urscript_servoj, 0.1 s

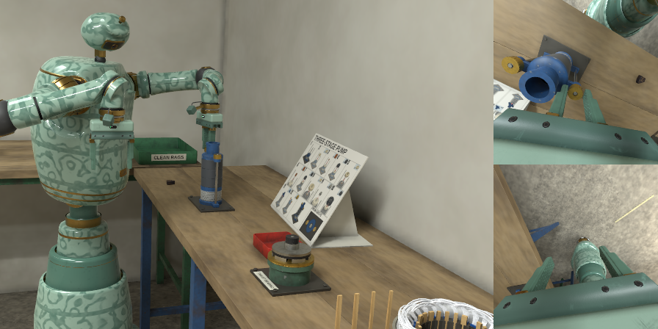R joints 138 101 -115 131 146 -136 143, 293 -431 1067, 0 -1 -100, -86 -50 0, 86. L joints 106 25 -95 104 -115 105 89, 438 68 1046, 0 -1 -100, -68 73 0, 30. Torso joints 342. Base. Camera 926 -1899 1412, -17 96 -20, 98 18 5
servoj([2.4071, 1.7597, -2.0034, 2.2877, 2.5458, -2.3752, 2.5019]) # right
rq_move(56) # right
servoj([1.8444, 0.4349, -1.6525, 1.8184, -2.0096, 1.8311, 1.5480]) # left
rq_move(186) # left
set_torso([0.342])
set_base([0.000, 0.000, 0.0000])

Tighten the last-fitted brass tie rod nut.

servoj([1.8050, 0.4381, -1.6037, 1.8223, -2.0668, 1.8849, 2.0143]) # left
